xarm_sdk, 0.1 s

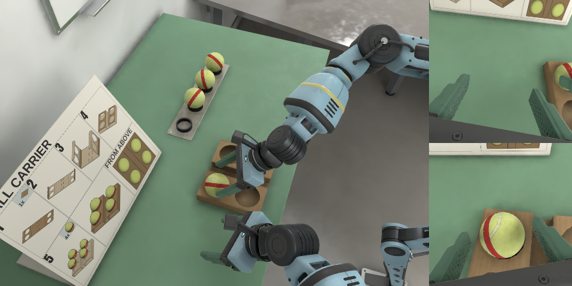R 700 54 68, 69 18 -70, 26 -97 0, 80. L 662 239 131, 69 -17 -71, -26 -97 -2, 79. Base. Camera 581 549 904, 16 -58 -80, -97 -26 -1
right.set_servo_cartesian([700.1, 53.6, 68.4, -180.0, -45.3, 14.8])
right.set_gripper_position(621)
left.set_servo_cartesian([661.7, 239.0, 130.8, -178.6, -45.1, -16.1])
left.set_gripper_position(611)
base.move(0.0, 0.0, 0.0)

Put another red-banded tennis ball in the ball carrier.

right.set_servo_cartesian([698.7, 35.9, 89.4, -180.0, -45.3, 13.3])
base.move(0.2, -0.1, 0.0)
